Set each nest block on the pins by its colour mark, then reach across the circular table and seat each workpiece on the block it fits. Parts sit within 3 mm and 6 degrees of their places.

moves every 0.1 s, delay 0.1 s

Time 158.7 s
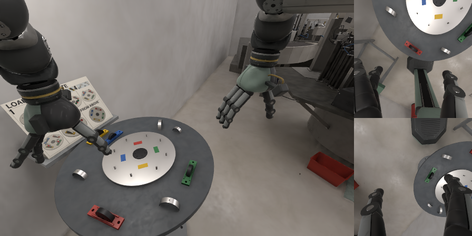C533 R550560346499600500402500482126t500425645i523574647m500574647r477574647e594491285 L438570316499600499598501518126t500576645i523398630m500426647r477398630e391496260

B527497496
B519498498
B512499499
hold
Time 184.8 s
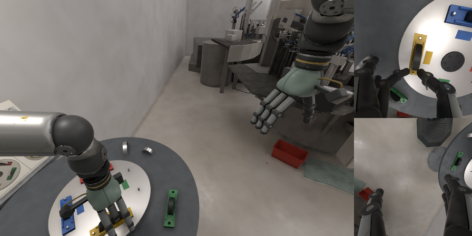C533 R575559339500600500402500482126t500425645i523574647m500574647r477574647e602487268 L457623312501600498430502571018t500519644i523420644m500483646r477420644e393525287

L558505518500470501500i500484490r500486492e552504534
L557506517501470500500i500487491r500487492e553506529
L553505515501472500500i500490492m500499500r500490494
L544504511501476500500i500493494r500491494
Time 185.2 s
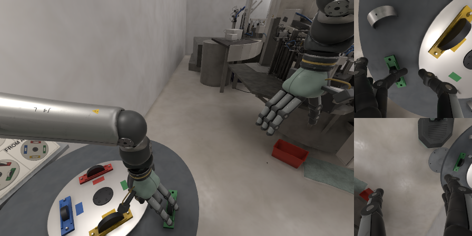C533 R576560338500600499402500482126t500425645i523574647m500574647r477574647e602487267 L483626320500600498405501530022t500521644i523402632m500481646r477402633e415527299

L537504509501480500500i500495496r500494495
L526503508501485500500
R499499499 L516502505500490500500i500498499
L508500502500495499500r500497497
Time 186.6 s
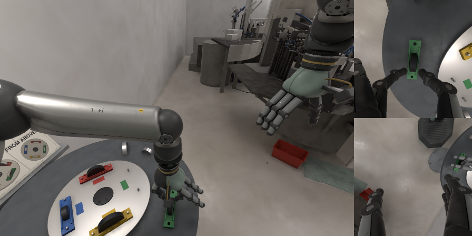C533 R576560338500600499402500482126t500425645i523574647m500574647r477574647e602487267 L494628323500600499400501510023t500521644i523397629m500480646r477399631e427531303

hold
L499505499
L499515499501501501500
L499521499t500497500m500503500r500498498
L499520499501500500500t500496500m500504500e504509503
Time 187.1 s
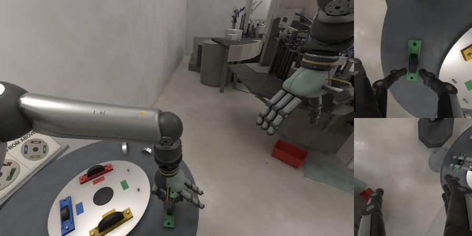C533 R576560338500600499402500482126t500425645i523574647m500574647r477574647e602487267 L494633323499600499401499510023t500521645i523397629m500481646r477400631e428534305

L499513499m500504500
L499506498t500496500m500504500
Lt500496500m500504500
Lt500496500m500504500
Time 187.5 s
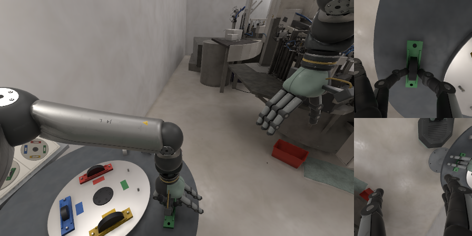C533 R576559338500600499402500482126t500425645i523574647m500574647r477574647e602487266 L494637323500600500401500510015t500517644i523397629m500485646r477400632e429536305

Lt500499500m500499500
Lt500494498i500501501m500511496r500498499
Lt500486494i500504504m500523489r500501501
L500496500t500480490i500508506m500531483r500505504
L500489500500499500500i500507506m500529484r500506505
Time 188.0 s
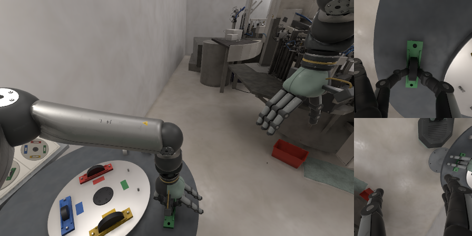C533 R576559338500600499402500482126t500425645i523574647m500574647r477574647e602487266 L494637323500600500401500510010t500515644i523401633m500487646r477401632e429535305

L494484503500496500500t500480491i500506505m500529484r500506505
L484483509500491500500i500507505r500506505
L473483516500486500500r500506504
L465485522500483500500t500481491e478489492
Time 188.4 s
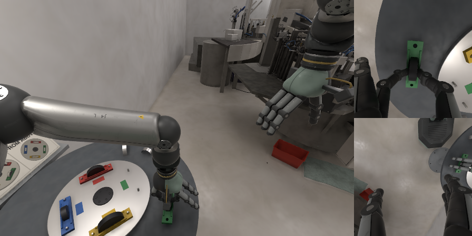C533 R576559338500600499402500482126t500425645i523574647m500574647r477574647e601487266 L488630328500600500400500497010t500514644i523410639m500487646r477409639e423532303

L460488525500481500500i500505503r500503502e479485490
R499499498 L459489526500480500500i500505503r500504503e479491491
L459490526500480500500e479498493
L458491526500480500500i500504502r500502501e480500493
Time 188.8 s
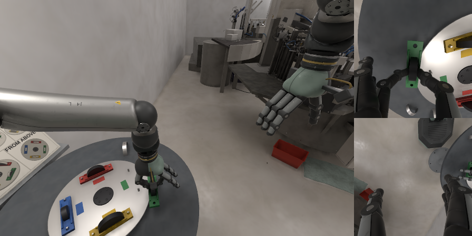C533 R576560338500600499402500482126t500425645i523574647m500574647r477574647e602487266 L473627338500600500404500472010t500514644i523414642m500487646r477412641e414529299

L461493523501482500500r500499499e485501495
L466496520501484500500e490503497
L474501515500488500500i500503501
L486506508500493500500
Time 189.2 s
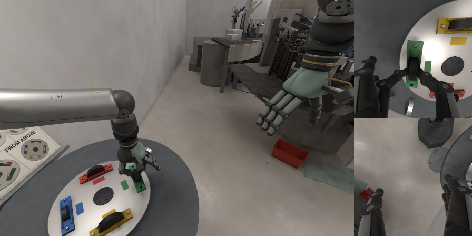C533 R576559338500600499402500482126t500425645i523574647m500574647r477574647e602487266 L457625349500600500416500446010t500514644i523418643m500487646r477416643e408530297

L494506502500496501500i500503501r500495497
Li500503501
L499499498501500500500
hold
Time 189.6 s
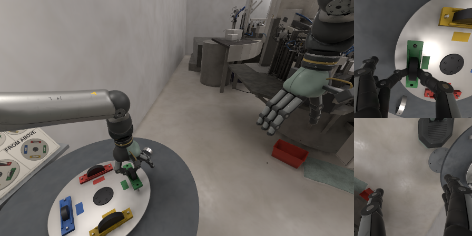C533 R576559338500600499402500482126t500425645i523574647m500574647r477574647e602487266 L455627350500600499418499443010t500514644i523422645m500487646r477413641e408531297

L499498499
L500500499
L500502498501500498500
L500503497
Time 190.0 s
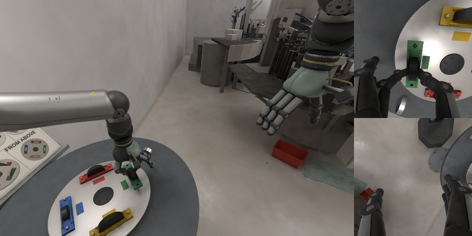C533 R576559338500600499402500482126t500425645i523574647m500574647r477574647e602487266 L455628350500600500417500444010t500514644i523422645m500487646r477411640e407532297

L499503498501500499500
L499504498
L499504499
L500504499
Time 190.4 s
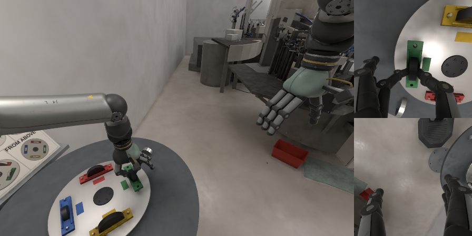C533 R576559338500600499402500482126t500425645i523574647m500574647r477574647e602487266 L455630349502600501417502444010t500514644i523422645m500487646r477411640e406533297

L500504499
L499504499
L499504499
L500504498
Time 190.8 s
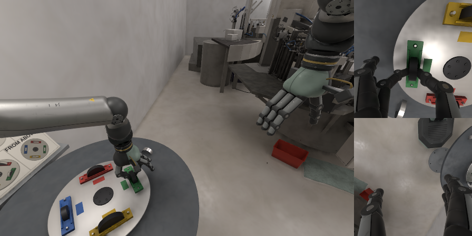C533 R576559338500600499402500482126t500425645i523574647m500574647r477574647e602487266 L455633350502600501417502444010t500514644i523422645m500487646r477411640e406535298

L500504498
L499502499
hold
hold
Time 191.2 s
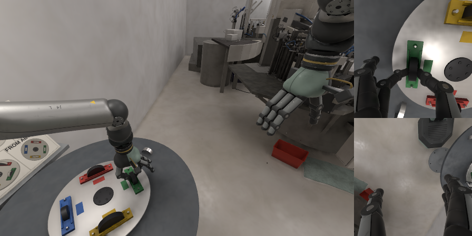C533 R576559338500600500402500482126t500425645i523574647m500574647r477574647e602487267 L455634350502600502417502444009t500514644i523422645m500487646r477411640e406536298

hold
Lt500490496m500516493
Lt500500501m500501500
L499498499t500501500m500499500
L500493498m500501500
L502482494500501500500m500501499
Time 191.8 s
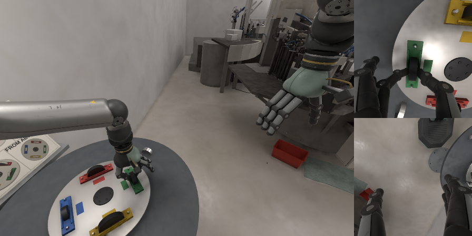C533 R576560338500600499402500482126t500425645i523574647m500574647r477574647e602487266 L455633349502600501417502444014t500516645i523422645m500485647r477411640e406535298

L505473487500503500500t500500499m500501499
L512479469500508500500t500504499m500497499e494484492
L520490451500512500500t500508500i500489494m500491500r500494495e493488492
L525499441500513500500t500512501i500483491m500488501r500491493e494493494
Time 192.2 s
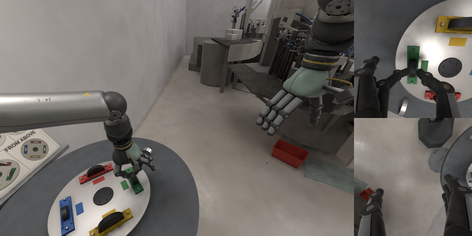C533 R576560338500600499402500482126t500425645i523574647m500574647r477574647e602487266 L460625337502600502412502453018t500519644i523420644m500483646r477411640e403529294

L527502438499514500500t500513501m500487501r500493495
L527503439499515501500t500514501i500488491m500487501r500493495
L527503439499515501500t500513500i500491493m500488500r500490492
L526503440499514500500t500513500i500493494m500488500r500493494e516496506
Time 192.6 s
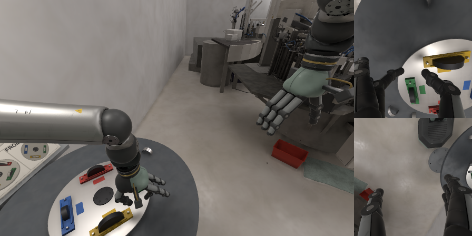C533 R576559338500600499402500482126t500425645i523574647m500574647r477574647e602487267 L471626314501600501404501471044t500532645i523404635m500469647r477404635e405528295

L525503442499513500500t500513500i500495496m500488500
L522502447499512500500t500513500m500488500r500497497
L518502457499510500500i500497497m500491500r500497497
L512501469499507500500r500496496
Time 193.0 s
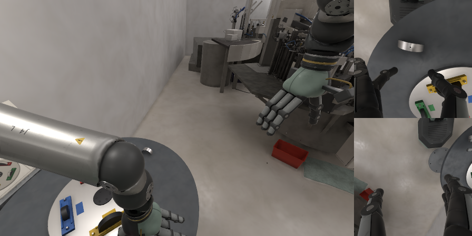C533 R576559338500600499402500482126t500425645i523574647m500574647r477574647e602487267 L481627291500600501401501490072t500546645i523400631m500456647r477400632e415526299

L508501479499505500500
L504500488r500497498
hold
Lr500497497
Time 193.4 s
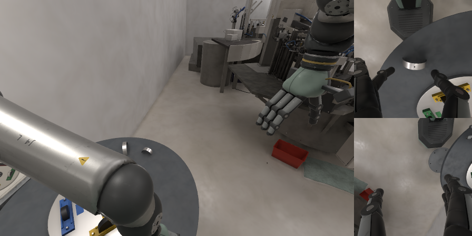C533 R576560338500600499402500482126t500425645i523574647m500574647r477574647e602487267 L484628283500600500400500496079t500549645i523400631m500452647r477399631e419526300

Lr500499499
L499501500r500499499
L497508500
L496517501e500510504
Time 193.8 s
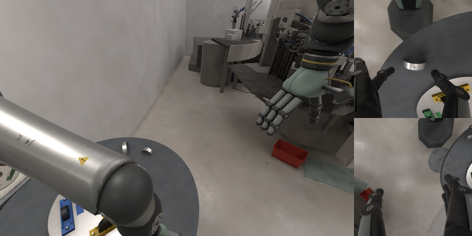C533 R576559338500600499402500482126t500425645i523574647m500574647r477574647e602487267 L484628284500600500400500496079t500549645i523400631m500452647r477398629e418528300

L497524501
L498526500500501500500
L498522499
L499514499
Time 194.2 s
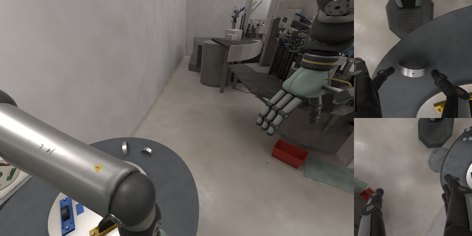C533 R576560338500600499402500482126t500425645i523574647m500574647r477574647e602487267 L483639284500600499400500496079t500549645i523400631m500452647r477397629e420535303

L499507498
hold
hold
Lt500499500i500498498m500501500
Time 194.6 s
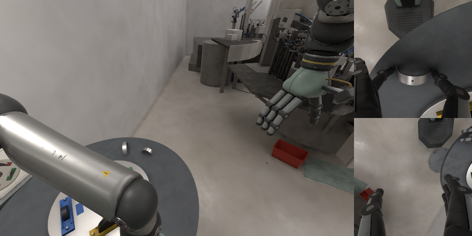C533 R576560338500600500402500482126t500425645i523574647m500574647r477574647e602487267 L483642284500600499400500496080t500549645i523400631m500452647r477397629e420536304

Lt500495500m500505500
hold
Lm500505500
Lm500505500
Lm500501500
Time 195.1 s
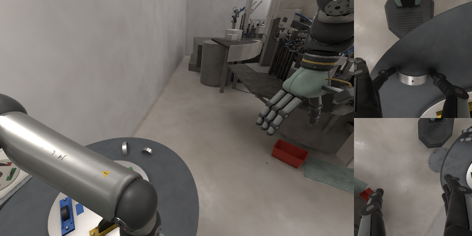C533 R576560338500600499402500482126t500425645i523574647m500574647r477574647e602487267 L483642284500600499400500496072t500546645i523401632m500456647r477397629e420536304

Lt500501500m500504500r500501501
Lt500496500i500499499m500509499r500504503
Lt500492500i500503502m500515499r500506505
Lt500491500i500506504r500506505
Lt500488499i500506504m500516498r500506505
L500499499i500503502r500506505
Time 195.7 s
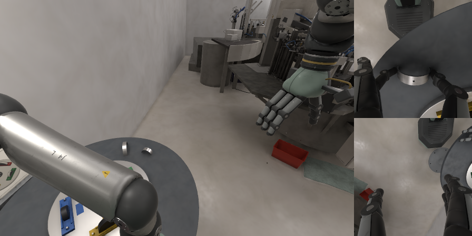C533 R576560338500600499402500482126t500425645i523574647m500574647r477574647e602487267 L483642284500600499400500496069t500545645i523410639m500459647r477404634e420536304

L501498500501500500500i500501500r500507505
L501495500i500499499r500507504
L500490499501499500500r500507504
L499484499i500497498r500507504
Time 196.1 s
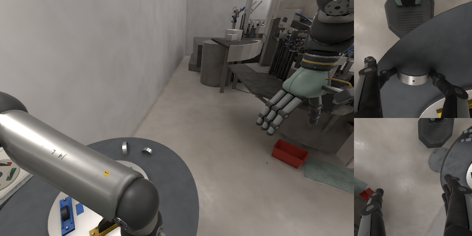C533 R576560338500600499402500482126t500425645i523574647m500574647r477574647e602487267 L483639284500600501400500496068t500545645i523415643m500459647r477412640e421535303

L497474501500497500500r500507504
L493466505500495500500e483475487
L484464514500494500500r500505502e473474481
L475467525500493500500e463480478
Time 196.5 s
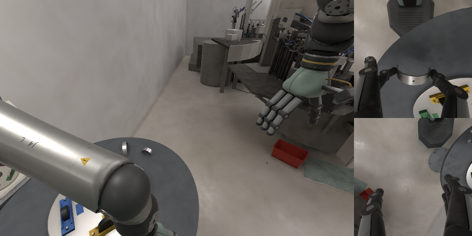C533 R576560338500600499402500482126t500425645i523574647m500574647r477574647e602487267 L480627288500600501401500489068t500545645i523415642m500459647r477419644e413525298

L468478533499492500500r500503501e460491479
L463489538500492500500e463500481
L462497538500492500500e471497481
L461499539500492500500e478492481
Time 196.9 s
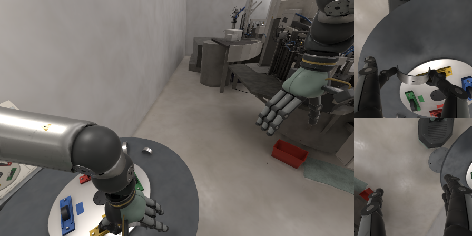C533 R576560338500600499402500482126t500425645i523574647m500574647r477574647e602487267 L465621303500600500403500477068t500545645i523415642m500459647r477422645e398522288

L462498539501492501500e482497486
L462498538501492501500e484503490
L462499538500492500500e487505493
L461500539501492500500e490505495
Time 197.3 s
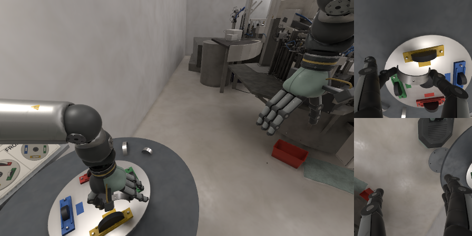C533 R576560338500600500402500482126t500425645i523574647m500574647r477574647e602487267 L449620321500600500406500466068t500545645i523415642m500459647r477422645e390522283

L461500539501493501500
L462499538501493501500
L463498538501492500500
L463499538501492500500
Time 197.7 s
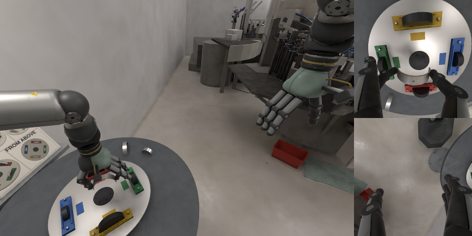C533 R576560338500600500402500482126t500425645i523574647m500574647r477574647e602487266 L432621338500600500411500455068t500545645i523415642m500459647r477422645e388525283

L462500538501492501500e509504509
L464503536501493501500e512505512
L470509530501493500500e510513514
L478516522500494500500e508519514
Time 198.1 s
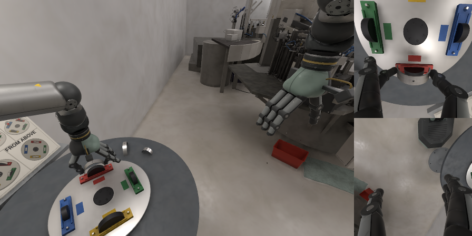C533 R576559338500600500402500482126t500425645i523574647m500574647r477574647e602487266 L417622354500600500416500445068t500545645i523415642m500459647r477422645e392528287

L487519511
L496516503
L500509499
hold
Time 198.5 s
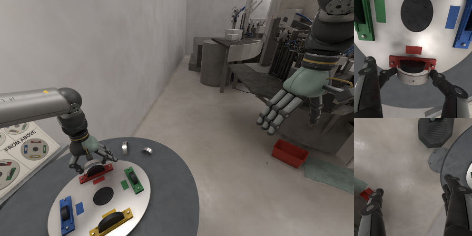C533 R576559338500600499402500482126t500425645i523574647m500574647r477574647e602487266 L414629357500600500418500443068t500545645i523414642m500459647r477422645e393533289

hold
hold
hold
L501501500
L501503500499500499500
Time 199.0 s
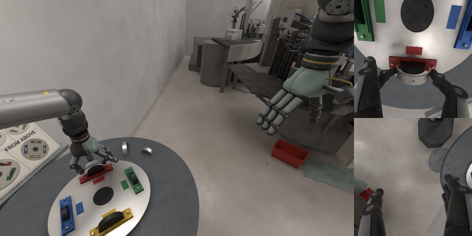C533 R576559338500600499402500482126t500425645i523574647m500574647r477574647e602487266 L414630357500600500418500443068t500545645i523414642m500459647r477422645e393533290

L501504500
L500505499
L500505498
L500504498
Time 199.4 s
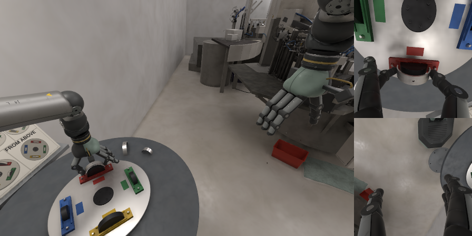C533 R576559338500600499402500482126t500425645i523574647m500574647r477574647e602487266 L415632357501600499418500443068t500545645i523414642m500459647r477422645e393535290

L500504499
L500504499
L500504499
L500503499
